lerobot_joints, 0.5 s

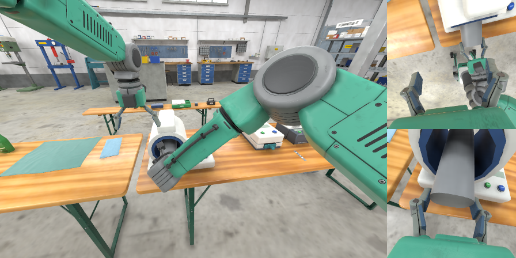R joints 114 -12 46 94 -128 -57 126, 577 66 857, 78 7 -62, 9 -100 0, 78. L joints 144 -11 8 77 4 -66 16, 572 155 1048, -1 0 -100, 8 -100 0, 116. Torso joints 252. Base. Camera 135 -5 1282, 87 -7 -49, -7 -100 0
{"right_j1.pos": 114.0, "right_j2.pos": -12.3, "right_j3.pos": 46.2, "right_j4.pos": 94.3, "right_j5.pos": -128.1, "right_j6.pos": -56.8, "right_j7.pos": 125.7, "right_grip.pos": 67, "left_j1.pos": 144.4, "left_j2.pos": -10.8, "left_j3.pos": 8.0, "left_j4.pos": 77.0, "left_j5.pos": 4.1, "left_j6.pos": -66.3, "left_j7.pos": 16.0, "left_grip.pos": 100, "t1.pos": 252.3, "forward.pos": 0.0, "left.pos": 0.0, "turn_left.pos": 0.0}

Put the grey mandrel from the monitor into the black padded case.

{"right_j1.pos": 116.4, "right_j2.pos": -12.8, "right_j3.pos": 49.5, "right_j4.pos": 106.7, "right_j5.pos": -129.2, "right_j6.pos": -65.6, "right_j7.pos": 133.9, "right_grip.pos": 59, "left_j1.pos": 134.3, "left_j2.pos": -13.3, "left_j3.pos": 16.6, "left_j4.pos": 72.3, "left_j5.pos": -3.4, "left_j6.pos": -60.4, "left_j7.pos": 27.6, "left_grip.pos": 100, "t1.pos": 252.3, "forward.pos": 0.0, "left.pos": 0.1, "turn_left.pos": 0.0}
